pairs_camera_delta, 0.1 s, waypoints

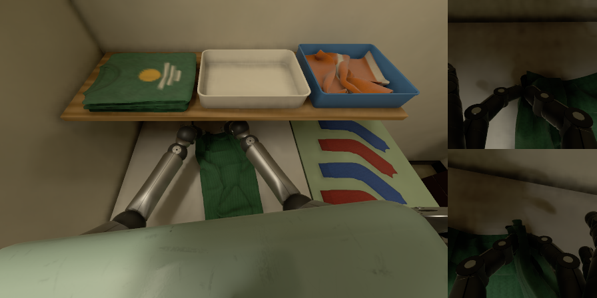R 28 -124 866, -16 -17 97, 96 -27 12, 0, tips 0 -10 146, 23 78 145, 0 8 148, -23 77 145. L -147 -97 853, 1 -18 98, 100 8 0, 0, tips 0 11 144, 23 -84 143, 0 -6 146, -23 -86 142. Base. Head -6 59. Camera 1509, 0 -52 -86

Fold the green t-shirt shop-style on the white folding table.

R: position x=+0 y=+0 z=-1 rotation rx=+0.1 ry=-0.1 rz=+0.1 grip=-1 thumb thumb_x=+0 thumb_y=+33 thumb_z=-23 index index_x=+0 index_y=+0 index_z=+0 middle middle_x=+0 middle_y=-49 middle_z=-41 ring ring_x=+0 ring_y=+1 ring_z=+0 | L: position x=+1 y=-1 z=-1 rotation rx=+0.3 ry=+0.1 rz=-0.3 thumb thumb_x=+0 thumb_y=-31 thumb_z=-19 index index_x=+0 index_y=-5 index_z=-4 middle middle_x=+0 middle_y=+44 middle_z=-37 ring ring_x=+0 ring_y=-1 ring_z=+0 | base forward=-1 left=+0 turn_left=+0.0
